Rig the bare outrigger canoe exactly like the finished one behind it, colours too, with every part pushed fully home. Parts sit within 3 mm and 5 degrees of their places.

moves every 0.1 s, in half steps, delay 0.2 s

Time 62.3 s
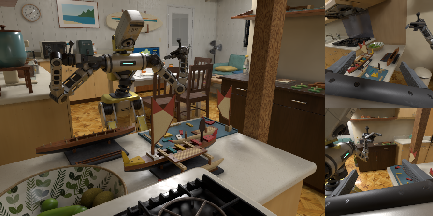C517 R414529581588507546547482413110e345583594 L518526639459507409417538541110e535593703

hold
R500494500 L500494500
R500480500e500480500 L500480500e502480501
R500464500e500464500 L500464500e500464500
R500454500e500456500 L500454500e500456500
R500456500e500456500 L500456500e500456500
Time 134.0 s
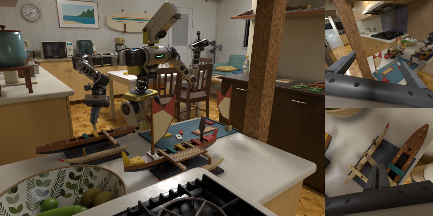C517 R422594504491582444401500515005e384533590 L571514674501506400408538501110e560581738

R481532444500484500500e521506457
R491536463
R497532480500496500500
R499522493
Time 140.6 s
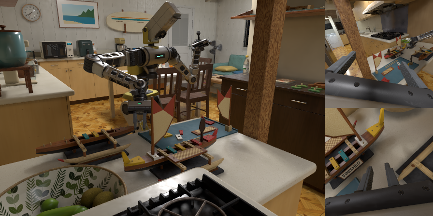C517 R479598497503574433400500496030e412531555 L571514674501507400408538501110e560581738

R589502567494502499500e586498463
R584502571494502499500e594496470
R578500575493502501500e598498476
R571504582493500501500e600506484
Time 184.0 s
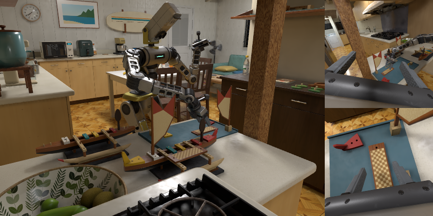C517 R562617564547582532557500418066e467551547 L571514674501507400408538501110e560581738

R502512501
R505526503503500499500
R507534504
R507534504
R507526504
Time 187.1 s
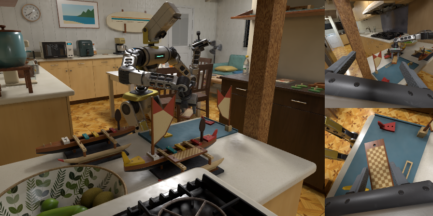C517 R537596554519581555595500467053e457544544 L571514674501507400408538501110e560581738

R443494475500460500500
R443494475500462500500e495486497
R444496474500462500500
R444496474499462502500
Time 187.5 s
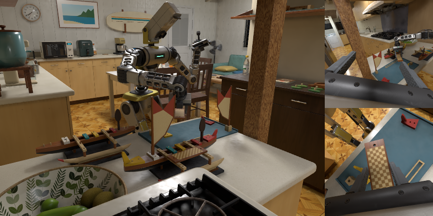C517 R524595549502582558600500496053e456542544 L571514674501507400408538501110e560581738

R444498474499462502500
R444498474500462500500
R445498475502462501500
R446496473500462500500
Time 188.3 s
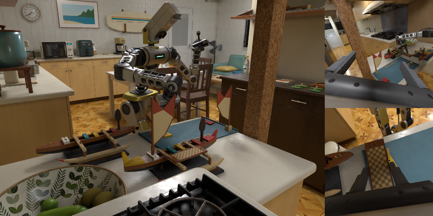C517 R499593537471582550586500551053e452539543 L571514674501507400408538501110e560581738

R446498473500462500500e478478499
R447500471500462500500e480484498
R447500471500462500500
R448498469500462500500
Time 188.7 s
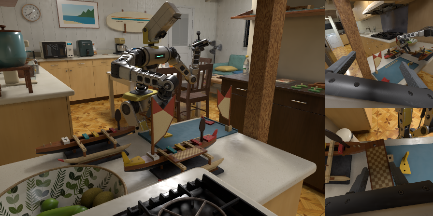C517 R488593531458582539568500573053e448536543 L571514674501506400408538501110e560581738

R447500468500462500500
R446500470500462500500
R446500470500462500500
R447500468500462500500
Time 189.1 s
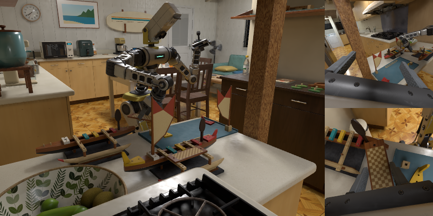C517 R476593525449582526545500589053e442535544 L571514674501507400408538501110e560581738

R447500468500462500500
R445500467500462500500
R443502467499462502500
R441502466499462502500
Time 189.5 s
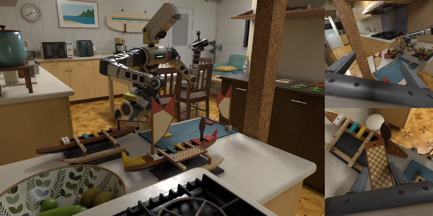C517 R464593518444582510518500598053e433533546 L571514674501507400408538501110e560581738

R441502466500462500500
R438502464500462500500
R436504463500462500500
R433506461500462500500
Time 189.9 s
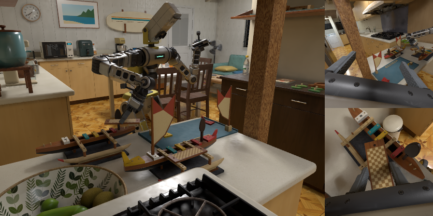C517 R452593510443582493489500599053e423532549 L571514674501507400408538501110e560581738

R431510460500462500500
R429516459500464500500
R436524463500468500500
R447532468500476500500
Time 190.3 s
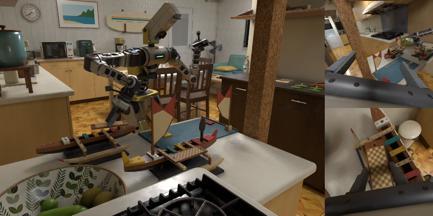C517 R437595502447582478461500592053e411530556 L571514674501507400408538501110e560581738

R462534477500484500500
R479532488
R491522495
R498510499
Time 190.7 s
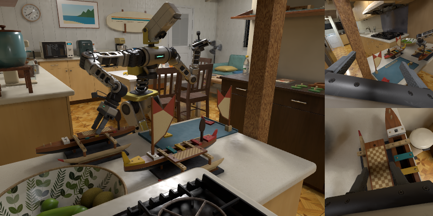C517 R426601495452582468445500583053e405528560 L571514674501507400408538501110e560581738

hold
hold
hold
hold
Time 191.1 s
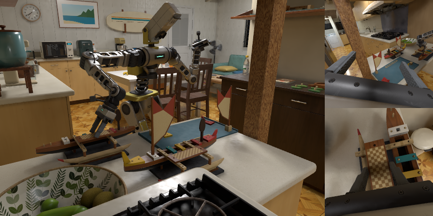C517 R424604495452582468444500583053e406528559 L571514674501507400408538501110e560581738

hold
R503500499
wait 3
R500502500
R501504498499500502500
R501506498
R500506500
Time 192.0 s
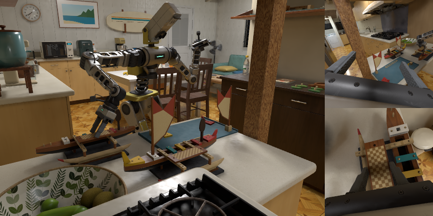C517 R425604494452582468444500583053e406528559 L571514674501507400408538501110e560581738

R500506500
R500506500
R500506500
R500508500
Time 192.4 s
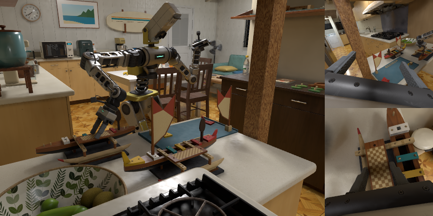C517 R425606494451581468444500583053e407529559 L571514674501507400408538501110e560581738

R500508500
R500510500
hold
hold
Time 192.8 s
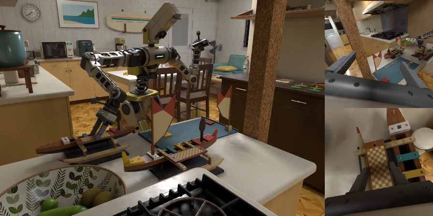C517 R425607494451581467444500583053e407529558 L571514674501507400408538501110e560581738

hold
R500500500500500500510
R500498500
R500488500
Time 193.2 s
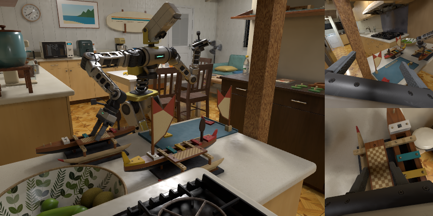C517 R425608494451581467444500583053e408529558 L571514674501507400408538501110e560581738

R498480499
R498486499
hold
R500500500
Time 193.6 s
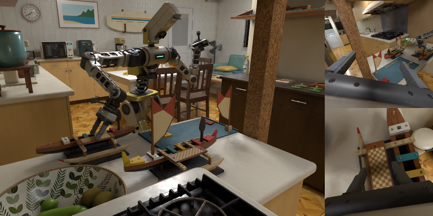C517 R425606494451581467444500583063e407529559 L571514674501507400408538501110e560581738

hold
R500500500500500500460
R500500500500500500460
R500502500500500500460
R500504500500500500473
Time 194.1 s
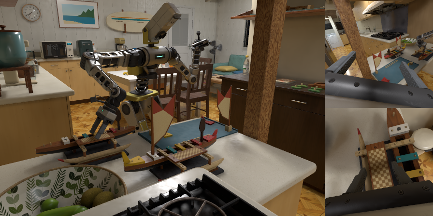C517 R425605494451581467444500583058e407529559 L571514674501507400408538501110e560581738

R500508500
R502518501
R504528502501500498500
R505532503
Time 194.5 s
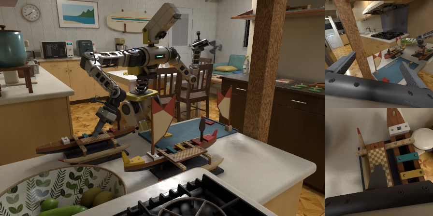C517 R425606494451581468444500583000e407529559 L571514674501507400408538501110e560581738

R508542507505500496500
R508544507
R506538506
R504514502506498497500
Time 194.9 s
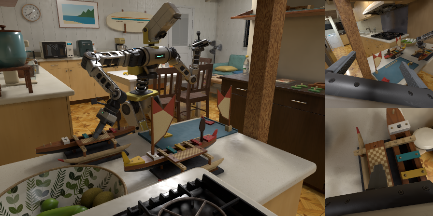C517 R425608494451580466445501583000e408529558 L572514675501506400408538501110e560581738

R500488500505498498500
R498482499
hold
R500494500
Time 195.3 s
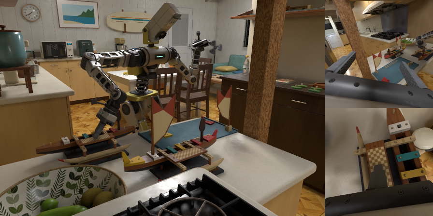C517 R425607494451581468444500583000e408529558 L571514673501507400408538501110e560581738

hold
R500498500500500500522
R503486504
R507474504
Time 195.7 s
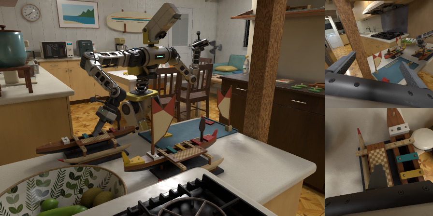C517 R425605494452581468444500583000e407528559 L571514674501507400408538501110e561581738

R514464508
R524464511
R541472516499494502500
R560482524499488502500
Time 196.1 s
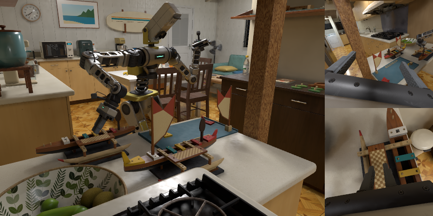C517 R426600495452581468444500583022e406528560 L571514674501507400408538501110e560581738

R579490530496482503500
R590496536496478503500
R596500541498474504500
R597504544498472504500
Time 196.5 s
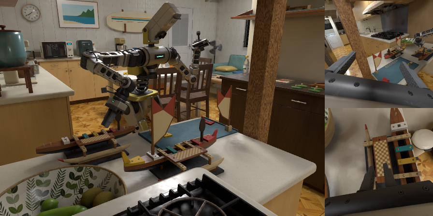C517 R439596500453580463438500578022e407528558 L571514674501507400408538501110e560581738

R598506547496468503500
R597504548496466503500
R595504552496466503500
R592506553496466503500e551512473
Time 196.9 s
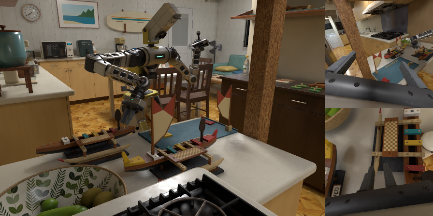C517 R457596508459578453425500566022e415531553 L571514674501507400408538501110e560581738

R589508553496464503500e556510476
R587506554495464502500e557514479
R584508555495464502500e558518482
R584506555495464502500e561518484
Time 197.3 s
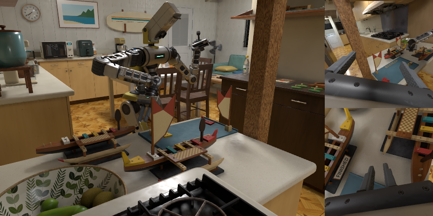C517 R480597521473576440409500541022e426534548 L571514674501507400408538501110e560581738

R583506557496464500500e564516487
R580508558496464500500
R579508559495462502500
R578508561496462500500
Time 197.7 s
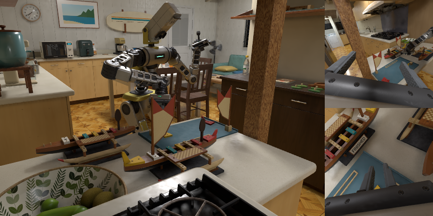C517 R498598533490573432401500515022e439538544 L571514674501507400408538501110e560581738

R577508563496464500500
R577508563496464500500
R578508566494464499500
R578510570495464497500e574512511
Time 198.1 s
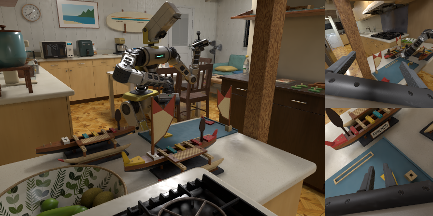C517 R515600546509570429401500487022e454542544 L571514674501507400408538501110e560581738

R580510574495464497500
R579510576495464497500
R577512581496464498500
R576512583497466496500
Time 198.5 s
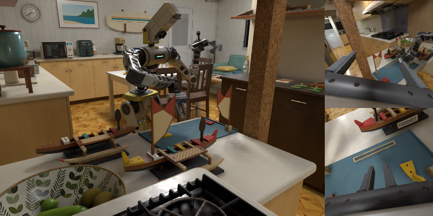C517 R532602561529567431408500461022e470546547 L571514674501507400408538501110e560581738

R573514583497468496500
R570516584496470498500
R568518585496472498500
R562520582497474496500
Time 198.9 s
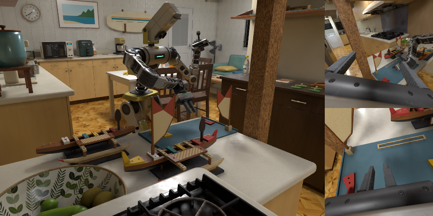C517 R547604577545564438419500441022e486550554 L571514674501507400408538501110e560581738

R552522572499480497500
R542524557499486497500e541512541
R530524537501490498500
R521522520
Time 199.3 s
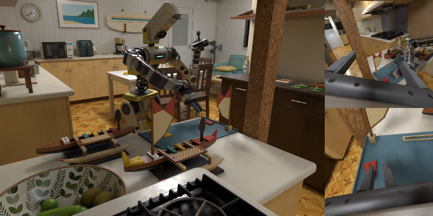C517 R562609596558562447433500426022e498555564 L571514674501507400408538501110e560581738

R510514508
R504506502500500500500
hold
R498500499
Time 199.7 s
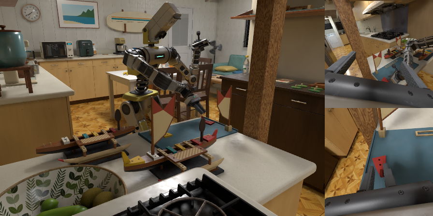C517 R567613602561562450437500423022e502557568 L571514674501507400408538501110e560581738

R498502499
R502512496
R505526496500498500500
R506532494
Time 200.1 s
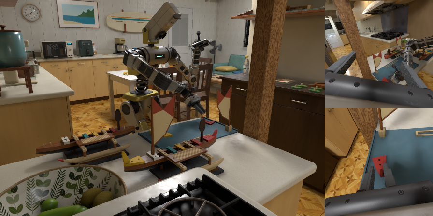C517 R567614602561562450437500423022e502557568 L571514674501507400408538501110e560581738

R508534493
R507528495
R505520496
R504514497
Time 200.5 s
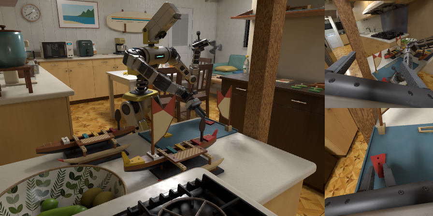C517 R568620600561562451437500422022e502559569 L571514674501507400408538501110e560581738

R503508499
hold
R500500500
hold
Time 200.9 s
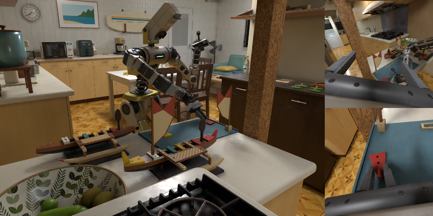C517 R569623600561562450437500422022e502561570 L571514674501507400408538501110e560581738

hold
R500500500500500500478
hold
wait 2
R500492500
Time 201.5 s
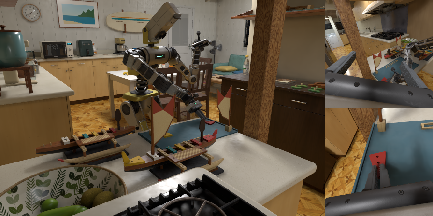C517 R569623600561562451437500422007e501561570 L571514674501507400408538501110e560581738

R500478500
R492466498500502500500
R475464495500506500500
R452464492498512499500
R431468489498520499500
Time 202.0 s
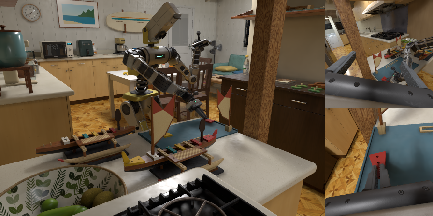C517 R569619600561562450437500422007e501559569 L571514674501507400408538501110e560581738

R417472484500528500500
R410478481500534500500
R411482479500538500500e487510495
R415484481502538501500e525458500
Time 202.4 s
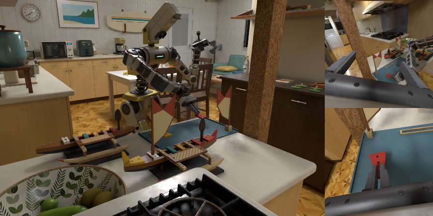C517 R555612597554561443427500432007e498559565 L571514674501506400408538501110e560581738

R418486478499538502500e556410506
R421486473499540502500e556404515
R423486469499540502500e535424510
R426486469499540502500e518448505
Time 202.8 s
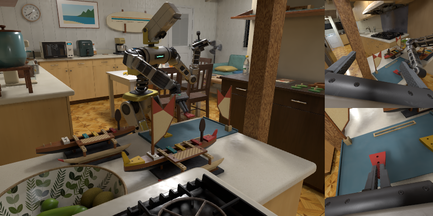C517 R537609593537562431412501453007e501551565 L571514674501507400408538501110e560581738

R430488470499540502500e505464496
R431490471500538500500e496472491
R432490470500538500500e486478483
R435490469500538500500e485474482
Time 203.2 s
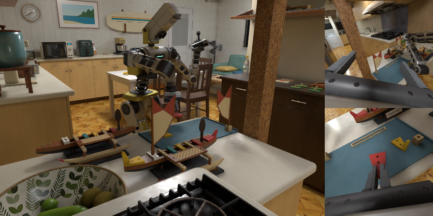C517 R523606588518562423403500477007e506539566 L571514674501507400408538501110e560581738

R436492467499538502500e485468482
R436490467499538502500e486458483
R437490465500538500500e478454481
R438492464500536500500e468464476
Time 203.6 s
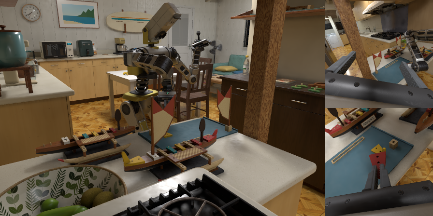C517 R506603580494561421400500508007e503533562 L571514674501507400408538501110e560581738

R439492462500536500500e449478463
R440490460500538500500e436484458
R439492457500538500500e427484458
R440494456500536500500e419488460
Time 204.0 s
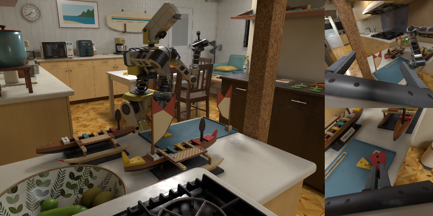C517 R493601572473562426406500535007e495525556 L571514674501506400408538501110e560581738

R440492451500536500500e405492461
R440492447499536502500
R439496441499536502500
R439498437500534500500
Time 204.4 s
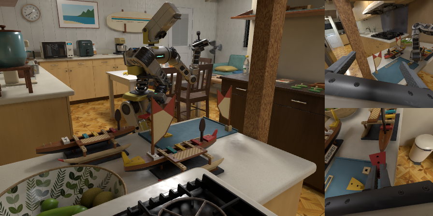C517 R480600563453562437420500560007e477522547 L571514674501506400408538501110e560581738

R442504439500530500500e388510489
R450510445500524500500e399532497
R462514457499516502500e422536501
R475518470497508501500e453528502
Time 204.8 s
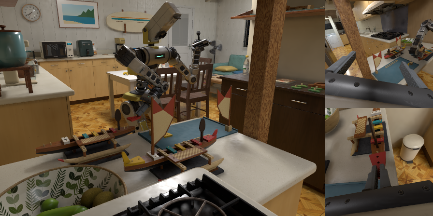C517 R467600549439562451438500578007e454522543 L571514674501506400408538501110e560581738

R486516483e477518501
Re493508501
hold
hold
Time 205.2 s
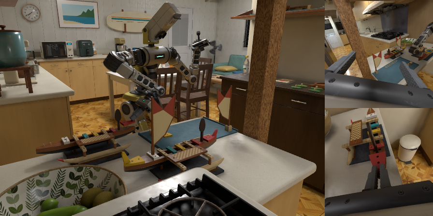C517 R460603543434561456444500583007e442528544 L571514674501507400408538501110e560581738

R499504502
R499508502
Re496508498
R500504500
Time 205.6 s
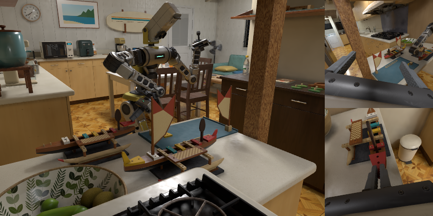C517 R460604543435561456444500583007e442528544 L571514674501507400408538501110e560581738

R500506500
R500508500
R500508500
R500508500
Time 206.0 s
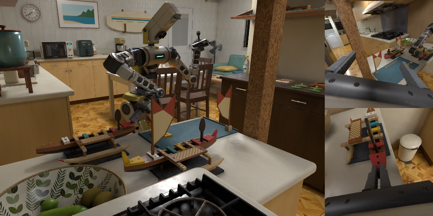C517 R460605543435561456444500583007e442530544 L571514674501507400408538501110e560581738

R500512500
R500514500
R502514501501500498500
R502510501
